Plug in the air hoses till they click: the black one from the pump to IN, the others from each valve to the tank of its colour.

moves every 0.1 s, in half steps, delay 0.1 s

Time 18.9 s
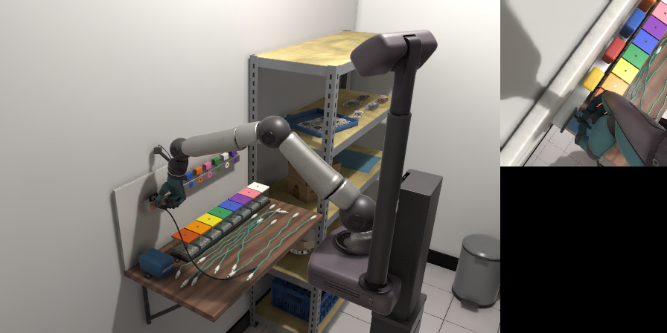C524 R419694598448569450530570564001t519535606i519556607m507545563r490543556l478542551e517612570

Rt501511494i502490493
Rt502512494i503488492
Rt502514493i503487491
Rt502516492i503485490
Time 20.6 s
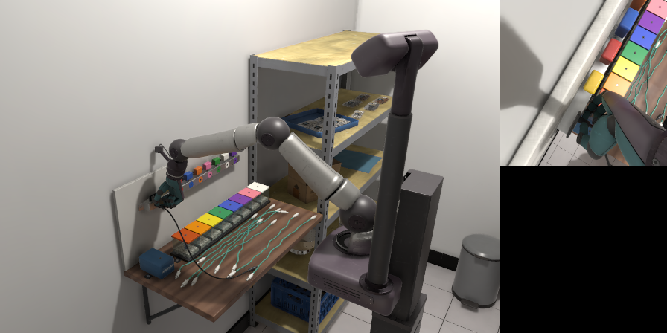C524 R417694600440567456534570562000t516537606i518557608m507545563r490543556l478542551e516612568

R488490509
R485490510
hold
hold
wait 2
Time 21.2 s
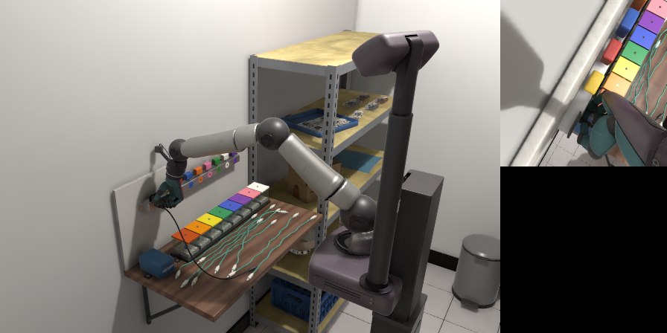C524 R416694600440567456534571562000t515537606i518557608m507545563r490543556l478542551e516613568

R497490501
R506490497
R507490495
R507490495
Rt504519487i505480485
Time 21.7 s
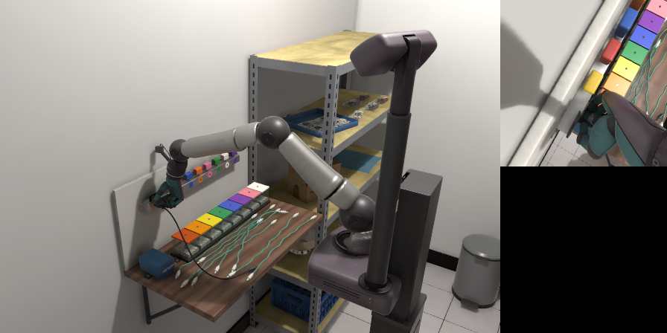C524 R417694600440567457534571562000t517537606i518557608m507545563r490543556l478542551e517611568

hold
hold
hold
Rt502515491i504484489
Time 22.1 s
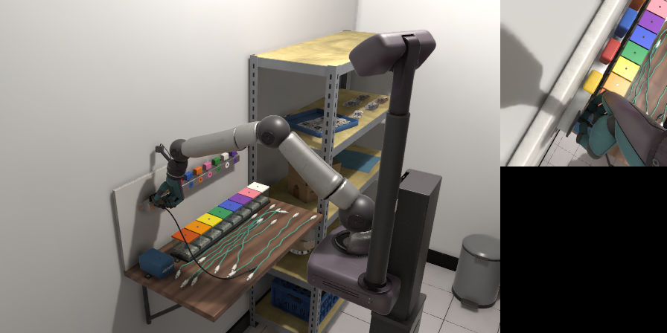C524 R417693599440567457534571562000t517537606i518557609m507545563r490543556l478542551e517611568

Rt500505497i501494497
Rt500499500i500501500
Rt500496501i500502500
Rt500494501i500504499
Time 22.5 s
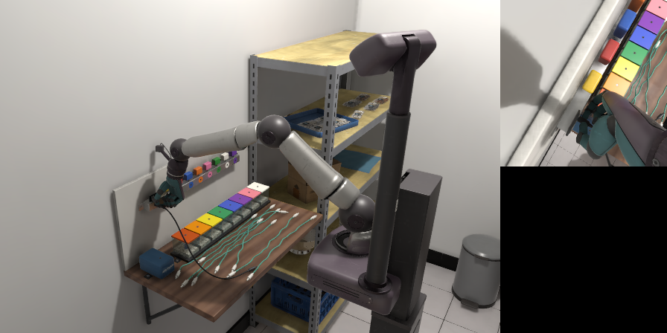C524 R417693599440567457533571562000t517537606i518560610m507545563r490543556l478542551e518610567

Ri500504498m500499505r500498504l500498504
Rt500497500m500499506r500499504l500499503
Ri499502498m500500506r500498507l501498506
Ri500500499m500500506r500499504l501499504
